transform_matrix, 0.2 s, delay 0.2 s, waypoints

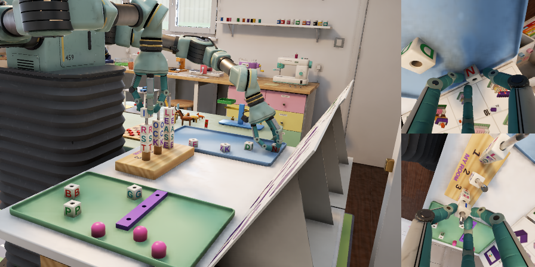R 450 -122 183, 2 -2 -100, 100 0 2, 22, tips 0 -30 148, 10 7 148, -11 7 148. L 724 224 33, 50 -1 -87, 2 100 0, 34, tips 0 40 147, 15 -9 147, -15 -9 147. Base. Camera 959 -946 395, -38 88 -28, 91 41 5
right matrix: 0.005 1.000 0.024 0.450 1.000 -0.005 -0.020 -0.122 -0.019 0.024 -1.000 0.183; gripper: 0.022; thumb: 0.000 -0.030 0.148; index: 0.010 0.007 0.148; middle: -0.011 0.007 0.148
left matrix: -0.868 0.017 0.496 0.724 0.016 1.000 -0.007 0.224 -0.496 0.002 -0.868 0.033; gripper: 0.034; thumb: 0.000 0.040 0.147; index: 0.015 -0.009 0.147; middle: -0.015 -0.009 0.147
base: 0.000 0.000 0.000

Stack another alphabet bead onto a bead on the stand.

right matrix: 0.005 1.000 0.025 0.449 1.000 -0.004 -0.020 -0.122 -0.020 0.025 -0.999 0.164; gripper: 0.007; thumb: 0.000 -0.021 0.145; index: 0.007 0.000 0.145; middle: -0.010 0.002 0.147
left matrix: -0.868 0.017 0.497 0.725 0.015 1.000 -0.007 0.222 -0.497 0.002 -0.868 0.028; thumb: 0.000 0.041 0.147
